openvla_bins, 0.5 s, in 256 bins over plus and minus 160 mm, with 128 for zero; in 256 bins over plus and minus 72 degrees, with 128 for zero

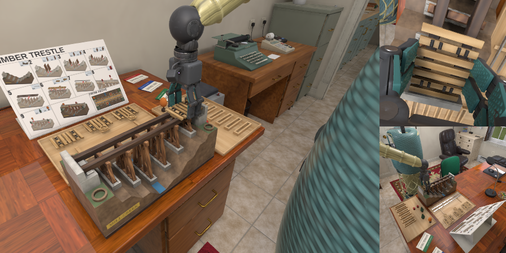R -17 -61 663, -4 81 58, -72 -43 55, 71. Base. Camera 525, 4 -81 -58

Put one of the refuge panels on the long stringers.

128 128 128 128 128 128 185 128 128 128
